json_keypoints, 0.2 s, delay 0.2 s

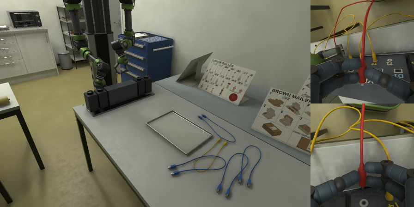R 421 -156 759, 4 19 -98, -18 97 17, 5, tips 0 -11 128, 12 11 131, -12 11 131. L 376 5 901, 14 -35 -92, 22 92 -32, 5, tips 0 12 129, 12 -11 130, -12 -10 130. Base. Camera 1759 -466 1479, -74 44 -51, 50 87 3
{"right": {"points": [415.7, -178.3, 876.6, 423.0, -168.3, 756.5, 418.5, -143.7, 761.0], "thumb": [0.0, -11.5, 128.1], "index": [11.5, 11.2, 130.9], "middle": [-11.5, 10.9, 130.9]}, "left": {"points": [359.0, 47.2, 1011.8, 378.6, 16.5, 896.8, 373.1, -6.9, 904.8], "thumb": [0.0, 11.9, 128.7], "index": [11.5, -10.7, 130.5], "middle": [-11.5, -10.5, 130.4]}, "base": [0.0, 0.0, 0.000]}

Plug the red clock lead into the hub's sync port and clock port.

{"right": {"points": [422.5, -177.4, 877.2, 429.2, -165.4, 757.5, 425.5, -146.0, 760.9], "thumb": [0.0, -7.3, 126.0], "index": [11.5, 7.0, 128.3], "middle": [-11.5, 7.6, 129.4]}, "left": {"points": [359.7, 47.8, 1012.2, 378.8, 14.6, 898.0, 374.4, -3.8, 904.4], "thumb": [0.0, 7.8, 126.5], "index": [11.5, -6.7, 128.5], "middle": [-11.5, -7.5, 129.1]}, "base": [-0.1, 0.0, 0.000]}
